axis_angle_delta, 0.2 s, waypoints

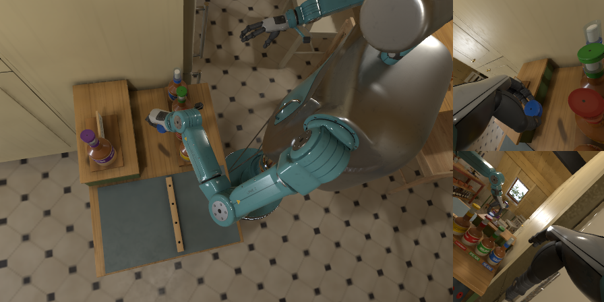R 354 -201 332, 33 34 -88, 62 63 48, 96, tips 15 -12 123, 21 106 124, 4 106 125. L 455 251 227, 0 0 -100, -99 -15 0, 33, tips 15 -22 124, 24 -70 126, 6 -71 125. Base. Camera 165 535 1194, 4 -33 -94, -83 -54 15

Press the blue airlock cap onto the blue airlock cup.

right position: 0.0 0.0 0.0; thumb: 0.0 0.0 0.0; index: 0.0 0.0 0.0; middle: 0.0 0.0 0.0
left position: 2.4 -4.8 1.7; rotation: 0.02 0.01 -1.00 4.5; gripper: 1.8; thumb: 0.2 -1.9 -0.5; index: -0.2 1.0 -0.3; middle: 0.0 1.0 -0.3
